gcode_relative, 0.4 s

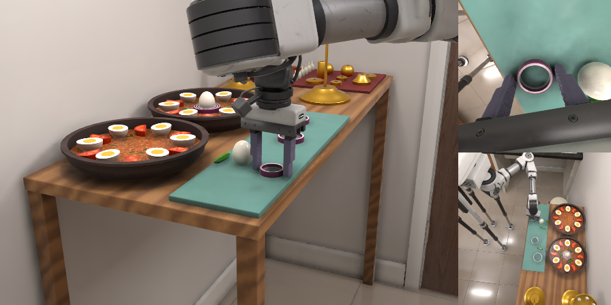R 538 -11 27, 1 1 -100, 100 1 1, 55. Base. Camera 75 839 411, 52 -78 -35, -84 -54 -2

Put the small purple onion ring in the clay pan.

G91 G1 X0.0 Y0.0 Z0.0 A0.0 B0.0 C0.0 S49.7
